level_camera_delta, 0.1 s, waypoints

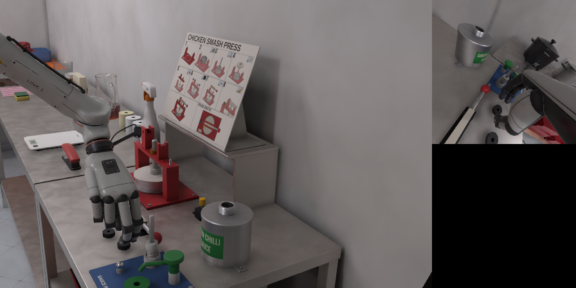R -211 564 980, 0 100 1, 51 1 -86, 42, tips 22 34 176, 34 98 178, 9 98 177, -14 57 93, -30 56 84. Base. Camera 615, 1 33 95, 100 -2 0

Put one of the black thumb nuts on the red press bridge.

R500502497499500500504t500498501i500502500m500502500r500501500l500500501 B500500500
